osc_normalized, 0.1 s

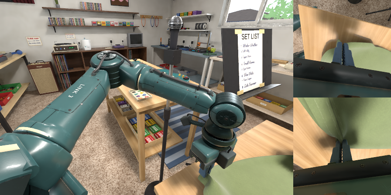R 637 -209 820, 11 22 -97, -89 46 1, 4. L 383 44 848, -1 0 -100, 89 -46 0, 4. Base. Head 35 28. Camera 104 52 1205, 72 51 -47, 57 -82 0

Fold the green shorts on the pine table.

[-0.003, -0.005, 0.020, 0.012, -0.001, 0.003, 0.98, -0.014, -0.034, 0.079, 0.000, 0.000, 0.000, 0.97, 0.000, 0.000, 0.000, 0.000, 0.000]
